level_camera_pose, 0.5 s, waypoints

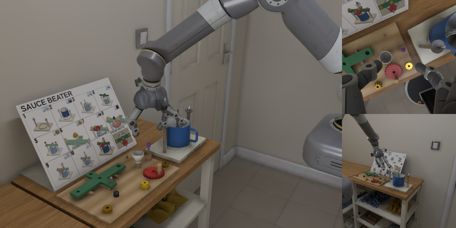R -66 507 1104, -7 97 25, 87 -6 49, 71, tips 0 -48 176, 30 125 157, 0 46 178, -30 124 157. Camera 669, 1 38 93, 100 -3 0
R483627526493597525587494549071t500500500i500500500m500500500r500500500

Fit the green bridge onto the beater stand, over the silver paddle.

R449647497500598521599497514072t500499500i500499500r500500501
